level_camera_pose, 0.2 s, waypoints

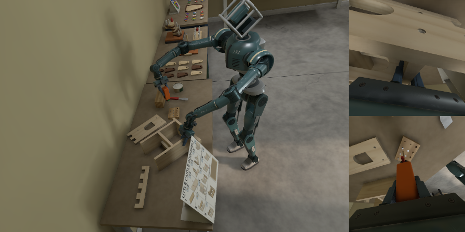R -269 1155 1507, 25 90 -35, 81 0 58, 42. L -164 1280 1079, -40 87 -30, 59 0 -81, 18. Base. Camera 1386, -12 68 72, 99 17 0
R433789627525590465581500558042 L459820520460587470559500419018 B500500500

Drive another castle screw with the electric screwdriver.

R433792627525590465581500558032 L459820520460587471559500419000
